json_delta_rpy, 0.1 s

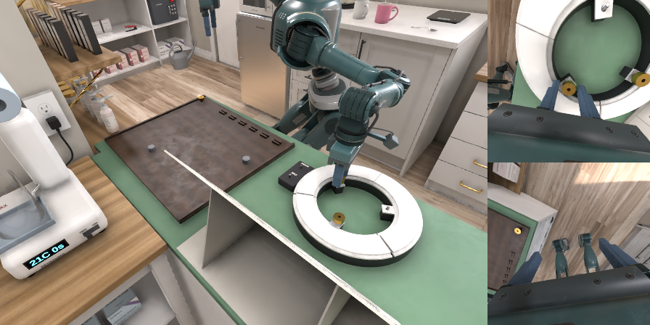R 416 -28 233, 0 0 -100, 0 -100 0, 110. L -36 663 53, 0 1 -100, 50 87 1, 36. Base. Camera 130 1200 559, 11 -75 -65, -99 -11 -5

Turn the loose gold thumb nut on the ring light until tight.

{"left": {"position": {"x": 0.4, "y": 0.2, "z": -0.1}, "rotation": {"roll": 0.2, "pitch": 0.2, "yaw": 12.7}}}
